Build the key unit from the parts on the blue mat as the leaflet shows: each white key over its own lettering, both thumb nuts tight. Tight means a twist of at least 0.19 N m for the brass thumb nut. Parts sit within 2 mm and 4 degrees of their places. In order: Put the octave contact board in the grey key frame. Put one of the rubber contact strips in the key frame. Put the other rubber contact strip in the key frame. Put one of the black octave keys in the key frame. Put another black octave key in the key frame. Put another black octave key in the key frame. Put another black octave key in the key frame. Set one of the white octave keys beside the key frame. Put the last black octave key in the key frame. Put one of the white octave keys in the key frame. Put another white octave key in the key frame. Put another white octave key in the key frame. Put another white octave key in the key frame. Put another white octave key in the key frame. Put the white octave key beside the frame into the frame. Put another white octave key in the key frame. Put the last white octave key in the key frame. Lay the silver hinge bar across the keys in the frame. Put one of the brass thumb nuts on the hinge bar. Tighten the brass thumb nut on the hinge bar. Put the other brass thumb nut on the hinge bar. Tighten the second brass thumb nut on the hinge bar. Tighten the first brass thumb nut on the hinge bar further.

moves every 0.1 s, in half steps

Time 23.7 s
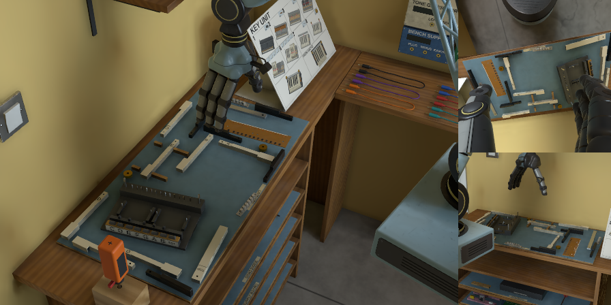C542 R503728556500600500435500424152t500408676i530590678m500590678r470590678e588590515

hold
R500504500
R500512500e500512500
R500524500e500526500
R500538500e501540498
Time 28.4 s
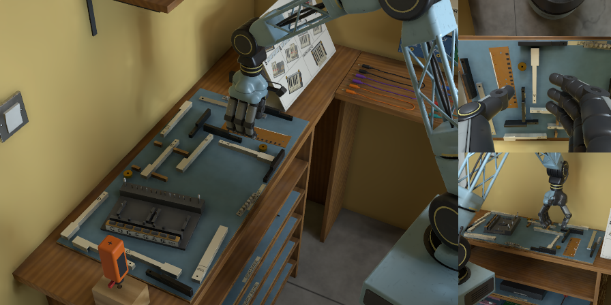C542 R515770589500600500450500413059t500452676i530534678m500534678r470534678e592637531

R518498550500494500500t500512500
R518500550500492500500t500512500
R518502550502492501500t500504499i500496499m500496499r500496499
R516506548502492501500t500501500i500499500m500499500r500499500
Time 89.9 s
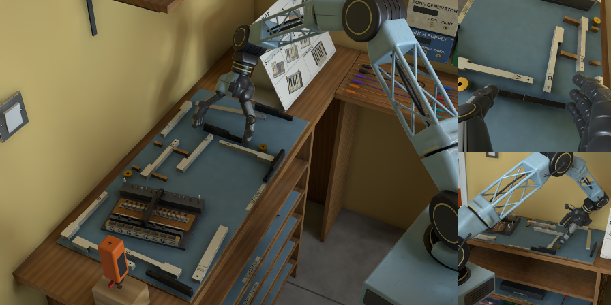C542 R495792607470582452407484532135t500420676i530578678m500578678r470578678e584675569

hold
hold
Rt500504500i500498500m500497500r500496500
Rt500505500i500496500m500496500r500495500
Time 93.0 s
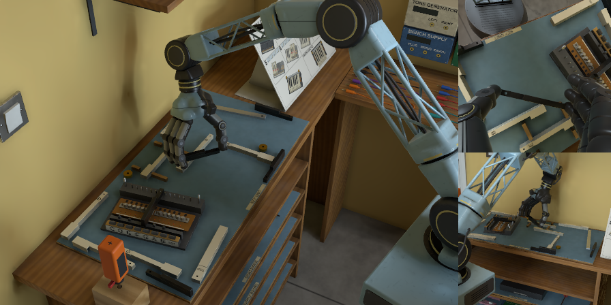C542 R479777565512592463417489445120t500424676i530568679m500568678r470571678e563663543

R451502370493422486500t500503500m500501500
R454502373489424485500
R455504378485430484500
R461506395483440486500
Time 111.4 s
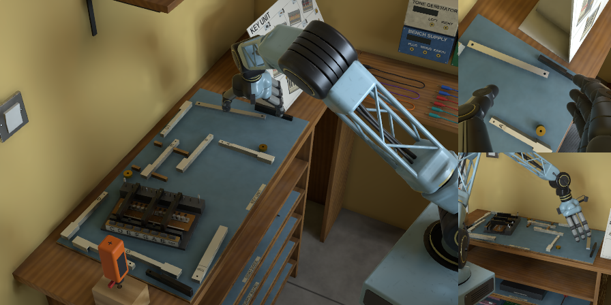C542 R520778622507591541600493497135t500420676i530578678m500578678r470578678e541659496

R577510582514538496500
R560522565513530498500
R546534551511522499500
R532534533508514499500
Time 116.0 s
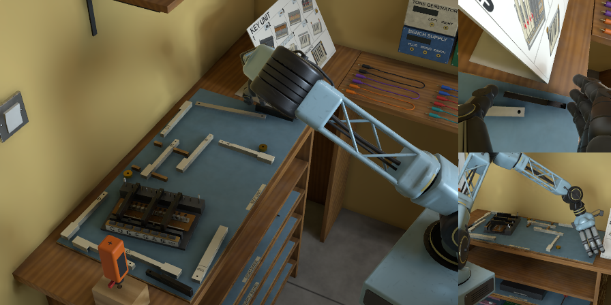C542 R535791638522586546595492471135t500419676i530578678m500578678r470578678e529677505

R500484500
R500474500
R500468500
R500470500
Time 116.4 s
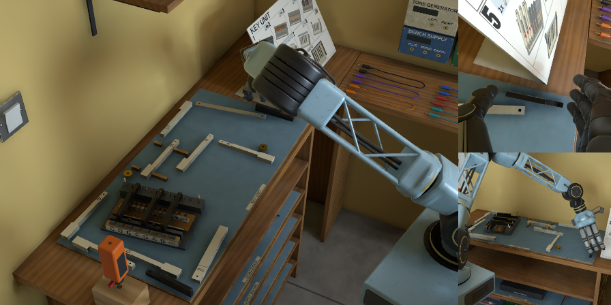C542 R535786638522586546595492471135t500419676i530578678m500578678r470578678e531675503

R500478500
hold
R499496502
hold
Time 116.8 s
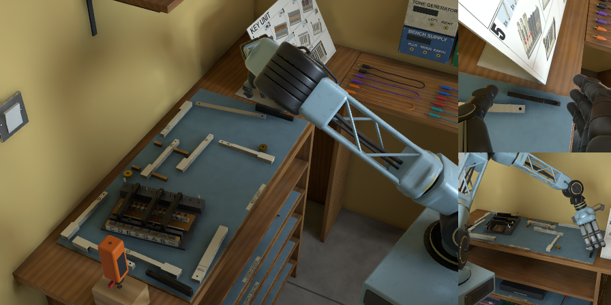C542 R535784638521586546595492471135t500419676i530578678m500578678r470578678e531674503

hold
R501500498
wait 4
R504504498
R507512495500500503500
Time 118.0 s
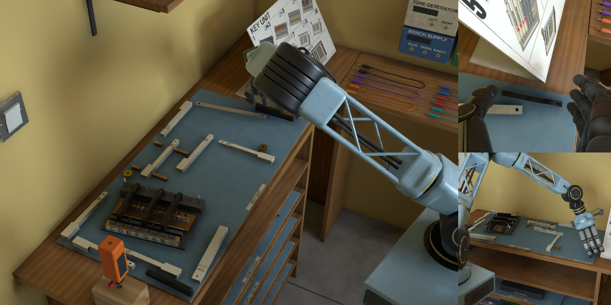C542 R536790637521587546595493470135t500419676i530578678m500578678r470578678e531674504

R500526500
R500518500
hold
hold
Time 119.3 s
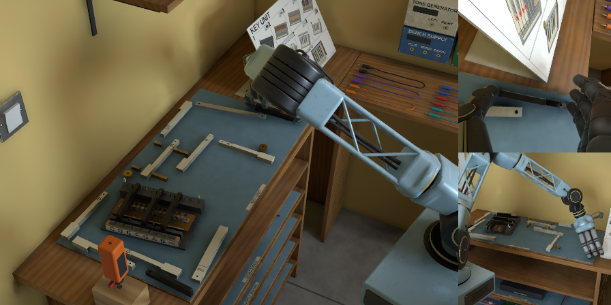C542 R536793638521586546595493470134t500420676i530577678m500578678r470578678e530676505

Ri500496500m500496500
Rt500503500i500496500m500496500r500495500
Rt500502500i500495500m500495500r500495500
Rt500502500r500495500
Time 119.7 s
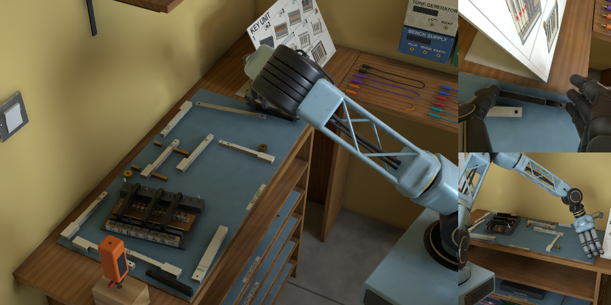C542 R536793638521586546595493470123t500425676i530571678m500571678r470573678e530676505

Rt500503500
Rt500500501i500500501m500500501r500498500
Rt500502501i500499500m500499500r500497501
hold
Rt500504500i500498500m500498500r500496501
Rt500504500i500498500m500498500r500495501
hold
Rr500494501
Rt500503500i500499500m500499500
R500498500i500499500m500499500
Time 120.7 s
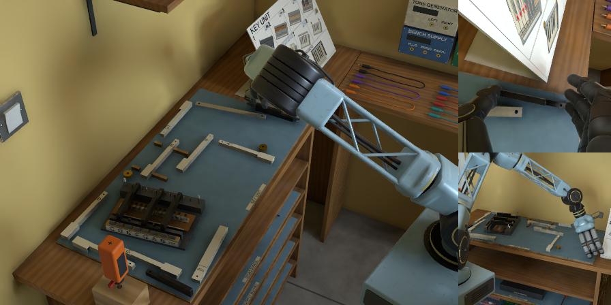C542 R536793638521587546595493470118t500426676i530568678m500568678r470573678e530676505

R500490500t500504500
R498476499502498501500
R495454493499496502500
R489438485497494500500t500503501i500499500m500499500
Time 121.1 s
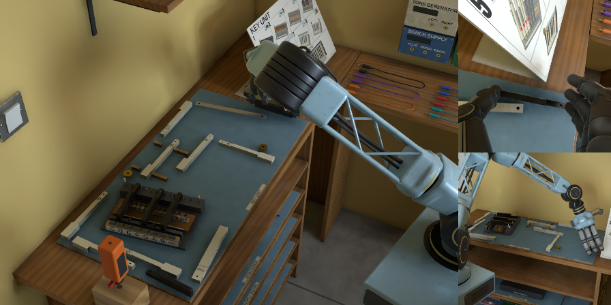C542 R535787637519587546596494472117t500427676i530567678m500567678r470573678e531673504

R477434475496488499500
R465444461493482499500t500502501
R451464447490476499500t500502500
R443482435489472498500i500501500m500501500r500495500
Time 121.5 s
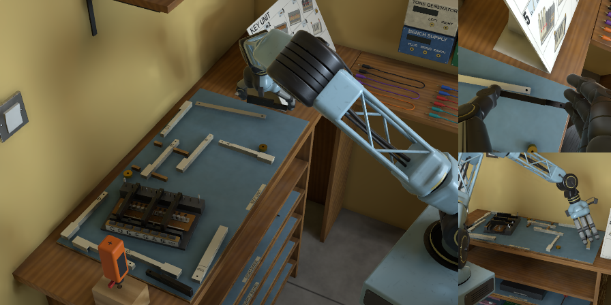C542 R527777628514589544599492485118t500426676i530567678m500567678r470573678e537664497

R428496419489464498500t500502500
R418498408487458499500
R412498400486454501500r500496501
R409500397487452502500t500502501
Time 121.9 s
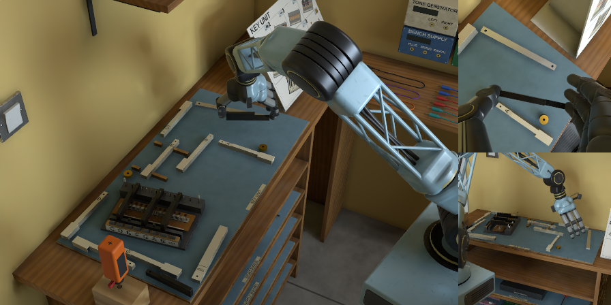C542 R511777610502592538598491515119t500425676i530567678m500567678r470573677e543655490

R406500395490452502500
R406500395492452503500
R406500395492450503500t500502500
R406500395493450505500t500504500
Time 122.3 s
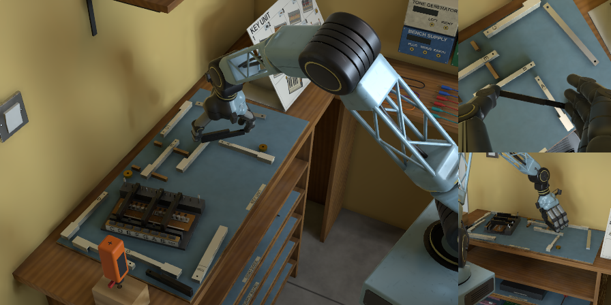C542 R491777589489594532588494548119t500425676i530567678m500567678r470572678e550648486

R407498393495450506500
R407500393496450507500
R408500396501450508500
R408500396502450510500
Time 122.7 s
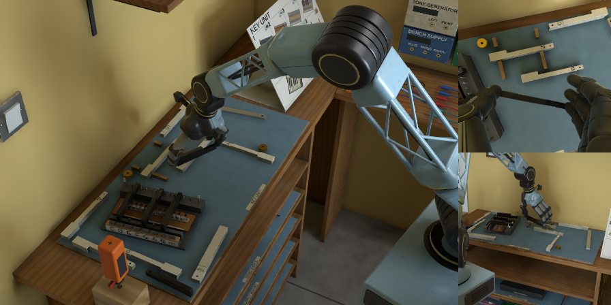C542 R472777567475593526566497575118t500426676i530567678m500567678r470573678e555644484

R407500393502450510500t500502501
R408500396504452511500
R409500400505454512500
R415500405506456511500
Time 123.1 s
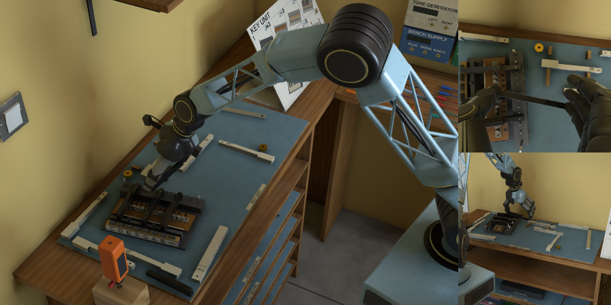C542 R453777546462591519539497592119t500425676i530567678m500567678r470573678e557643484

R428500419506462511500t500503500
R437502429506468511500t500504500i500499500
R449506445505474510500m500499500
R460512457503480508500
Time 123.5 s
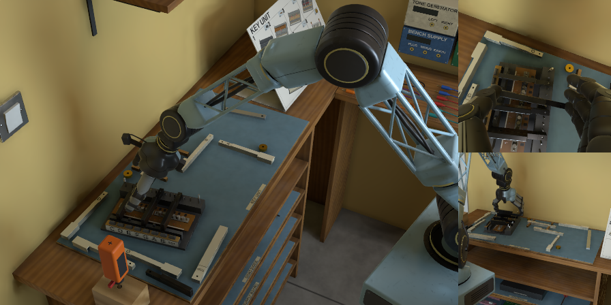C542 R441778533453587514518494598118t500426676i530567678m500567678r470573678e555644486

R473516474503486505500t500503501
R483514483502492504500t500502501i500501500m500501500
R494508492
Rt500502500
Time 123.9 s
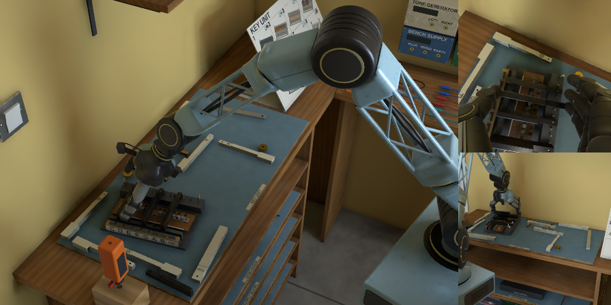C542 R438780530451586513513493599119t500425676i530567678m500567678r470573678e554645487

hold
hold
R498500499
R500502497
R500506497
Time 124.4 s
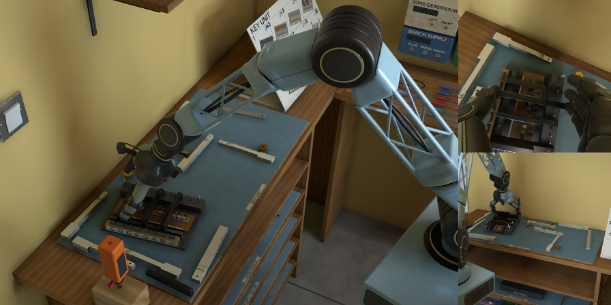C542 R438781529451586513513493599119t500425676i530567678m500568678r470573678e554646488

R501510498
R500516500
R500520500
R500518500
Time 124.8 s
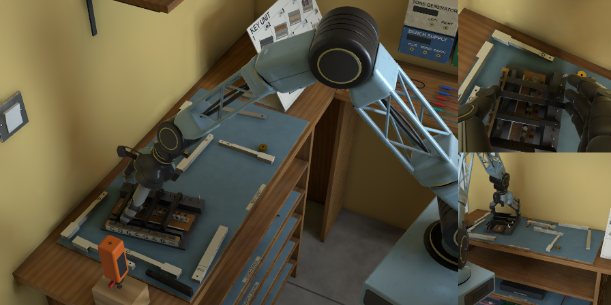C542 R438783529451586513513493599119t500425676i530567678m500568678r470573678e552647489

R500512500502500501500
hold
hold
R502500501
hold
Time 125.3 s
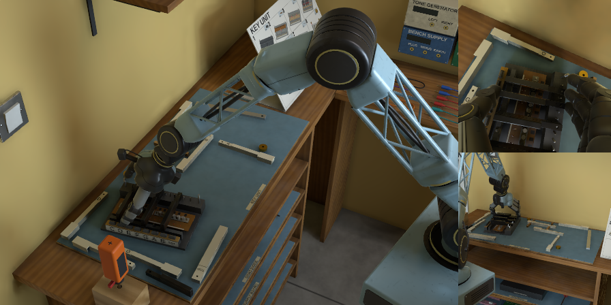C542 R437785529450586513513493599119t500425676i530567678m500568678r470573678e552647489

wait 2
Rt500501500r500497500
Rr500499500
Rt500499500r500501500
Ri500501500m500501500
Rt500499500i500502500m500502500r500501500
Rt500498500r500501500
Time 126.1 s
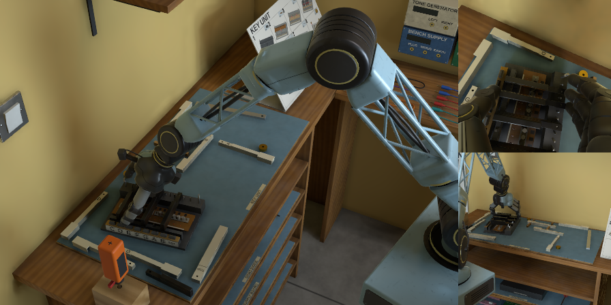C542 R438785529450586513513493599121t500424675i530568678m500568678r470574678e552647489

Rt500497500i500504500m500504500r500503500
Rt500496500i500507500m500507500r500505500
Ri500507500r500503501
Rt500499501r500500501
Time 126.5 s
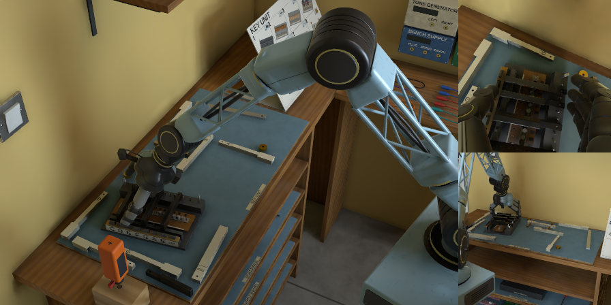C542 R438785529450586513513493599132t500420675i530576679m500575679r470578678e552647489

Rr500498500
Rm500501500
Rt500501500
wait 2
R500488500t500497500i500504500m500504500r500504500
R500476500t500493500i500508500m500508500r500508500
R500460500t500493501i500509500m500509500r500510500
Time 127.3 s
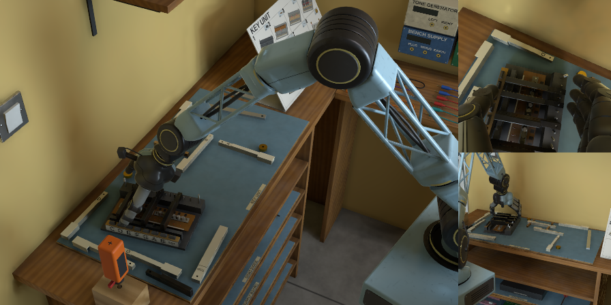C542 R438783529450586513514493599139t500418676i530580678m500580678r470580678e553646488

R501454498500498500500t500490500i500507500m500507500r500505501
R502460491500494497500t500489498i500511498m500511498r500510499
R506472484498486496500t500489497i500512496m500512496r500512496
R509490465498468493500t500489495i500512494m500512494r500513494e518490531
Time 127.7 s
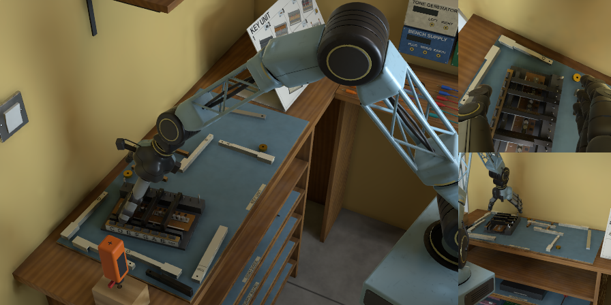C542 R438776527451587511509493599152t500406675i530593677m500593677r470593677e557643487

R514496451497452492500t500489494i500510494m500510494r500510494e521492550
R518498439494444495500e523494562
R518500436494442498500t500495496e523498571
R518500436493442499500i500501499m500501499
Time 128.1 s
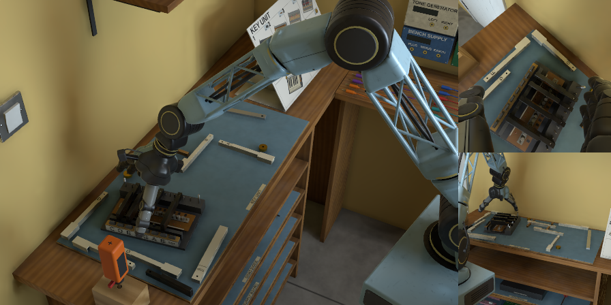C542 R441775516454588492474495596152t500396669i530603671m500603671r470602671e561642498

R518500434490440502500
R519500429489438506500
R522504429488434511500
R522514423486432517500
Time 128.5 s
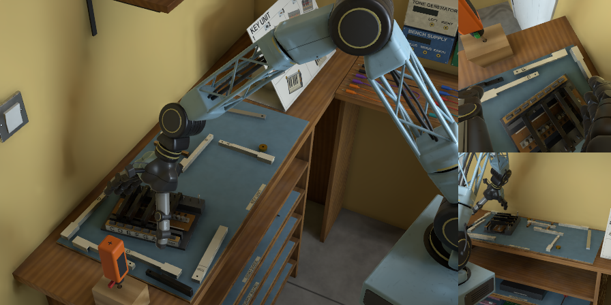C542 R445775502459586470437497577152t500395668i530603671m500603671r470603671e564644511

R520526422484432521500
R518540431484440521500
R517552441486452519500
R512552462490470515500
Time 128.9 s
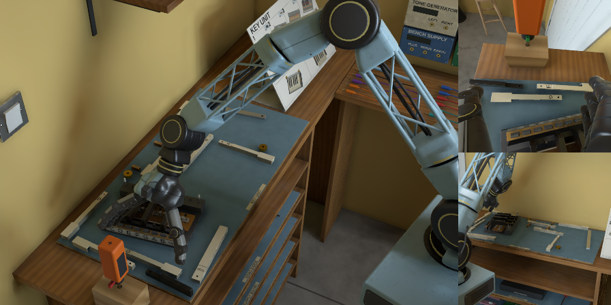C542 R449782487465578447412492546152t500395668i530603671m500603671r470603671e561654529

R506540481492484509500
R504520493
hold
hold
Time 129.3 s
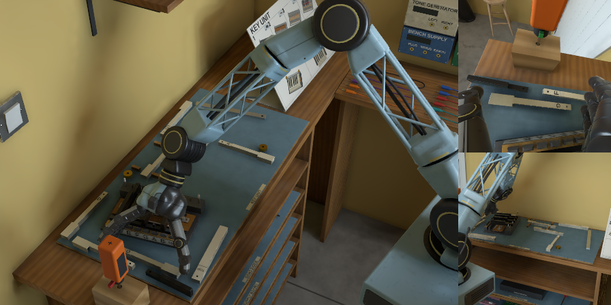C542 R450788485466574442409489540152t500395668i530603671m500603671r470603671e560660536

hold
R497506500
R497516500
R497526500
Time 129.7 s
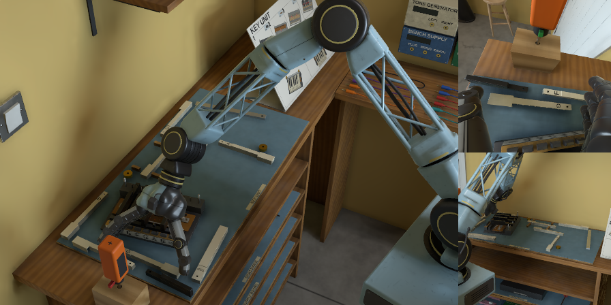C542 R449789485466574442409489540152t500395668i530603671m500603671r470603671e559661536

R499532502
R499530502
R499522502
R500510500
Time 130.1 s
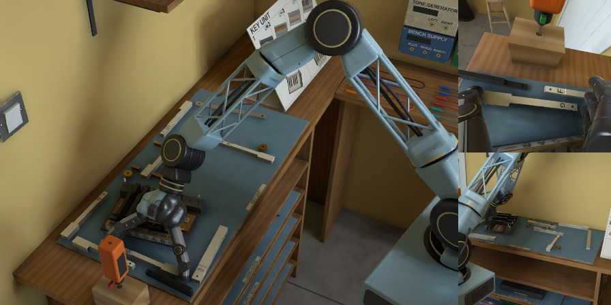C542 R449795485466574442409490540152t500395668i530603671m500603671r470603671e557665538

hold
hold
Ri500498502m500497502r500497502
Rt500503503i500494504m500494504r500493504
hold
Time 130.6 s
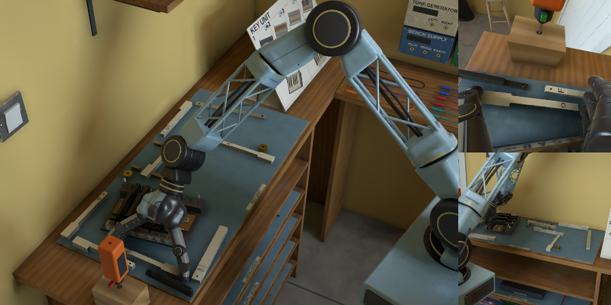C542 R449795485466574442409490540152t500395668i530601672m500601672r470600672e557665538

Rt500505503i500494503m500495503r500495503
Ri500498501m500499501r500499501
R500502500t500507503i500498501m500498500r500498501
Rm500499500r500497501
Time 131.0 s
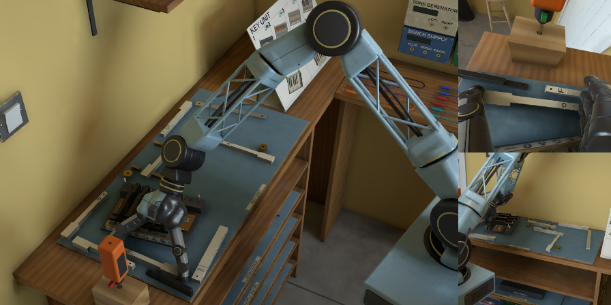C542 R449795485466574442409490540152t500397670i530596675m500597675r470599674e556665538

hold
Rt500505503r500496502
R498502499500502503500
hold
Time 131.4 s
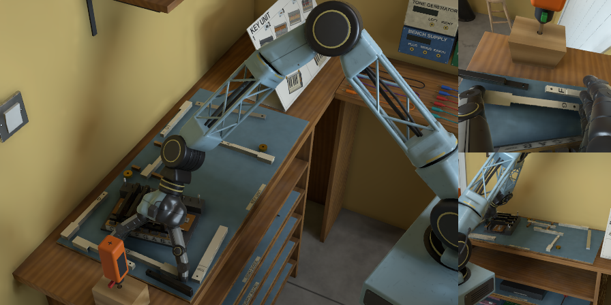C542 R449795485467574442409490540152t500398670i530595675m500596675r470599673e556665538

R500502500
hold
R500496500
R498486499
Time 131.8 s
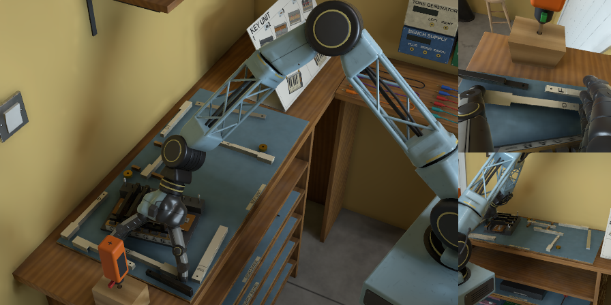C542 R449795485466574442409490540152t500399671i530595675m500596675r470599673e557665538

R498466499t500504502i500499500r500495502
R500442500
R503424505
R506418511
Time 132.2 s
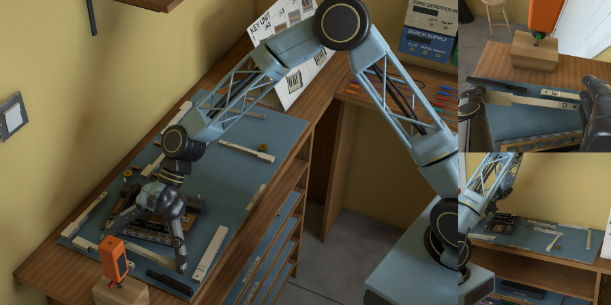C542 R449787485465574442409489541152t500399671i530594675m500596675r470599673e561659535

R517424526t500503501r500494503
R530438547e548458491
R545458571
R555478590
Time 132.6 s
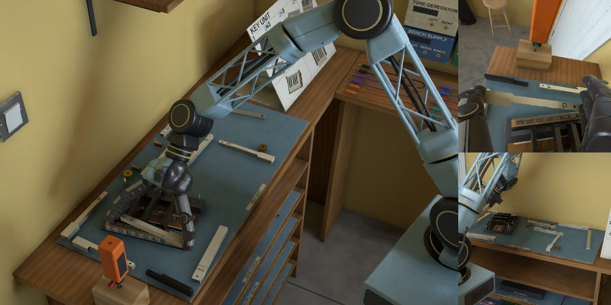C542 R455772493465574443409489541152t500399671i530594675m500596675r470599673e571650533

R563494602
R567500609
R567500609
R566500607500498497500r500493503
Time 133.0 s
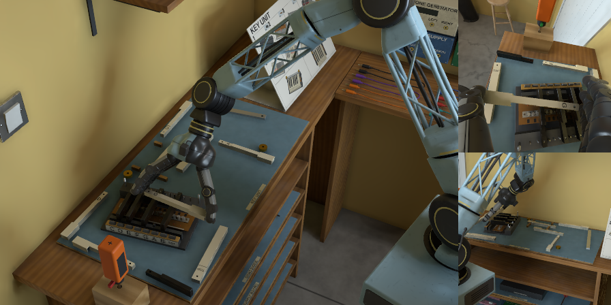C542 R468771514465574443409488541152t500399671i530594675m500596675r470599673e582648540

R566502605
R564506603
R558518592
R546536575
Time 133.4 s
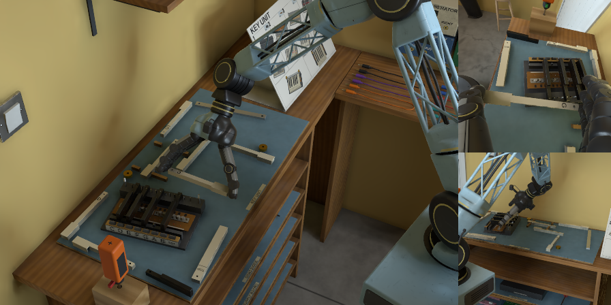C542 R479772532466574442409489540152t500399670i530594675m500596675r470598674e590648547

R530554550
R518564529
R508560512
R500544503
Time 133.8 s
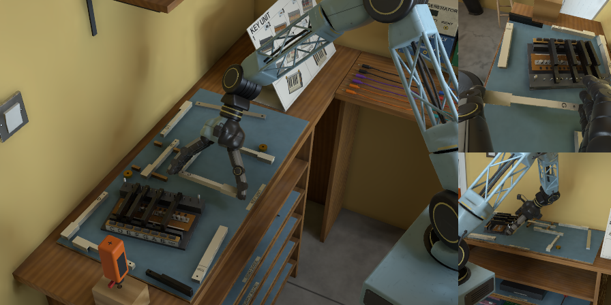C542 R485784541466574442409490540152t500399670i530594675m500596675r470598674e590655554

R500524500
R500510500
hold
R500500500
